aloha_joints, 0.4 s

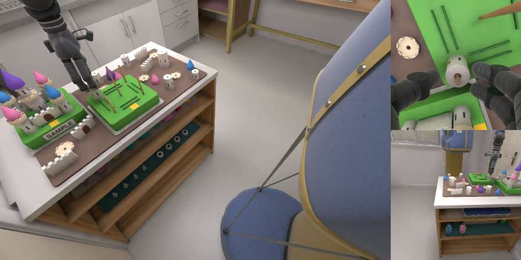R joints 106 12 -124 85 -60 18 22, 859 -6 935, 2 1 -100, -78 63 0, 40, tips 0 -32 177, 15 30 178, -15 31 178. Torso joints 738. Camera 250 279 1305, 32 -52 -79, -89 -45 -6
[1.855, 0.213, -2.171, 1.476, -1.039, 0.308, 0.382, 0.27, 0.000, -0.032, 0.177, 0.015, 0.030, 0.178, -0.015, 0.031, 0.178, 0.738]

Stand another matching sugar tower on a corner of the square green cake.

[1.889, 0.215, -2.200, 1.370, -1.066, 0.401, 0.292, 0.27, 0.000, -0.033, 0.177, 0.015, 0.031, 0.178, -0.015, 0.031, 0.178, 0.738]
